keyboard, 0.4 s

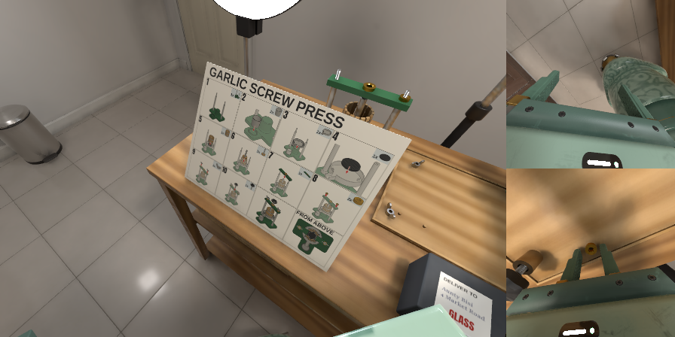R 663 472 297, 1 100 1, -64 0 77, 34. L -376 646 -62, 0 100 0, 97 0 23, 110. Base. Camera 1302, 0 78 63, 100 0 0

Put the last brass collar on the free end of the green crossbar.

R> f7
